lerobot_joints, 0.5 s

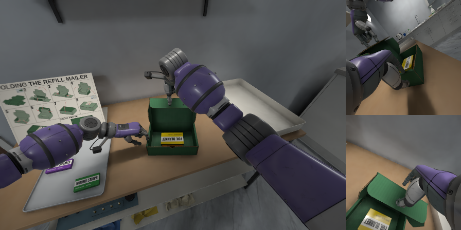R joints 73 2 -45 68 19 -86 40, 609 14 224, -1 0 -100, 100 1 -1, 30, tips 15 15 125, 15 78 126, 7 43 74, -10 40 66. L joints 56 49 -65 80 127 -40 -79, 484 136 76, 14 -38 -92, -32 86 -40, 14, tips 15 -26 124, 15 -67 125, 6 -43 74, -10 -40 66. Torso joints 527. Base. Head 0 42. Camera 101 0 580, 74 0 -67, 0 -100 0
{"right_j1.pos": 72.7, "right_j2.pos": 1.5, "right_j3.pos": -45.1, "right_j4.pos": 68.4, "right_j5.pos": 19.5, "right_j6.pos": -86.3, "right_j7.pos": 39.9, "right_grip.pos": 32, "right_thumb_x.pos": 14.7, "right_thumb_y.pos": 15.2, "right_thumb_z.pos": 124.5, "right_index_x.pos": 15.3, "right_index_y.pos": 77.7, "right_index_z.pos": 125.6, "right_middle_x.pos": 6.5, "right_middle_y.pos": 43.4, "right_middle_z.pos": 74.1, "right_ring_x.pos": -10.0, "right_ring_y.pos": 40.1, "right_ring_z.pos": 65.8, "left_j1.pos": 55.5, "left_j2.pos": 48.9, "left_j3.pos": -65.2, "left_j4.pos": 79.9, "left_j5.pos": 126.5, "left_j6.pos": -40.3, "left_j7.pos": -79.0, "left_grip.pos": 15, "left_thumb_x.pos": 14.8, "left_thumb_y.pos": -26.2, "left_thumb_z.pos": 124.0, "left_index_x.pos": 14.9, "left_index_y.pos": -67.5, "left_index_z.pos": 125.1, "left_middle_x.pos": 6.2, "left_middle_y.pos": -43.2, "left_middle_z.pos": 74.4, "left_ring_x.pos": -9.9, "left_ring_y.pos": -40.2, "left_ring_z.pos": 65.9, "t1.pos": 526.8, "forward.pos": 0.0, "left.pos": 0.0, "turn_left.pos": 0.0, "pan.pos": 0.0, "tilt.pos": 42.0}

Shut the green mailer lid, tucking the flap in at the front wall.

{"right_j1.pos": 70.7, "right_j2.pos": 2.0, "right_j3.pos": -45.6, "right_j4.pos": 69.2, "right_j5.pos": 18.3, "right_j6.pos": -84.5, "right_j7.pos": 40.6, "right_grip.pos": 31, "right_thumb_x.pos": 14.8, "right_thumb_y.pos": 15.6, "right_thumb_z.pos": 124.5, "right_index_x.pos": 15.3, "right_index_y.pos": 77.7, "right_index_z.pos": 125.6, "right_middle_x.pos": 6.5, "right_middle_y.pos": 43.4, "right_middle_z.pos": 74.2, "right_ring_x.pos": -10.1, "right_ring_y.pos": 40.7, "right_ring_z.pos": 65.7, "left_j1.pos": 55.8, "left_j2.pos": 48.4, "left_j3.pos": -66.2, "left_j4.pos": 78.8, "left_j5.pos": 125.4, "left_j6.pos": -40.4, "left_j7.pos": -78.7, "left_grip.pos": 0, "left_thumb_x.pos": 14.9, "left_thumb_y.pos": -26.3, "left_thumb_z.pos": 124.0, "left_index_x.pos": 16.8, "left_index_y.pos": -54.9, "left_index_z.pos": 121.9, "left_middle_x.pos": 6.1, "left_middle_y.pos": -43.1, "left_middle_z.pos": 74.5, "left_ring_x.pos": -9.8, "left_ring_y.pos": -40.1, "left_ring_z.pos": 66.1, "t1.pos": 525.9, "forward.pos": 0.0, "left.pos": -0.1, "turn_left.pos": 0.0, "pan.pos": 0.0, "tilt.pos": 42.0}
